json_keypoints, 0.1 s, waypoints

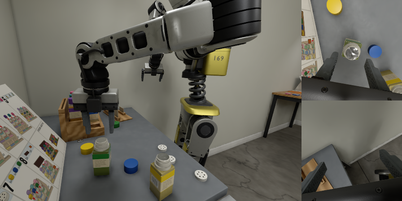R 254 -164 253, 12 -64 -76, -98 -19 0, 110. L 381 402 154, 3 -13 -99, -98 -20 0, 56. Base. Camera 219 773 344, 3 -97 -25, -100 -5 4
{"right": {"points": [239.6, -87.8, 343.9, 318.2, -151.7, 252.4, 190.7, -176.8, 252.7]}, "left": {"points": [377.5, 418.4, 272.5, 343.6, 395.0, 153.6, 417.6, 409.9, 153.6]}, "base": [0.0, 0.0, 0.000]}

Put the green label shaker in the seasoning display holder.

{"right": {"points": [239.8, -87.1, 343.8, 318.3, -151.1, 252.4, 190.8, -176.2, 252.9]}, "left": {"points": [378.7, 412.3, 229.8, 345.5, 388.8, 110.9, 418.5, 404.1, 110.9]}}
